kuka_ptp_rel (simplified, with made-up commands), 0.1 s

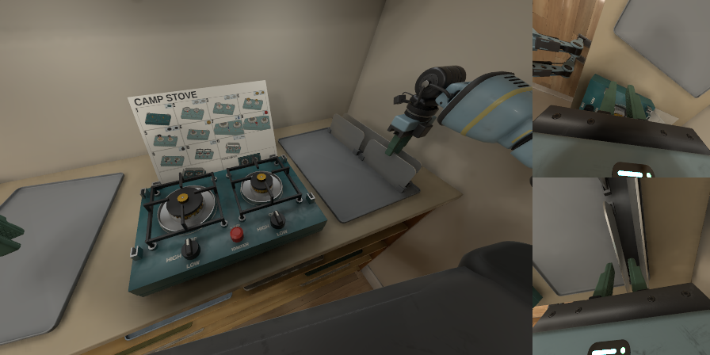R joints 107 62 -76 68 -95 97 -4, 543 -531 111, 0 2 -100, 15 -99 -2, 26. L joints 127 71 -79 124 -72 107 -11, 370 328 222, 0 0 -100, 92 38 0, 18. Torso joints 438. Base. Head -13 46. Camera 175 -18 471, 68 -15 -72, -22 -98 0

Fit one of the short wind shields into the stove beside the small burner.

R: PTP_REL {A1 -0.99, A2 0.23, A3 -0.10, A4 0.37, A5 0.02, A6 -1.04, A7 0.12}
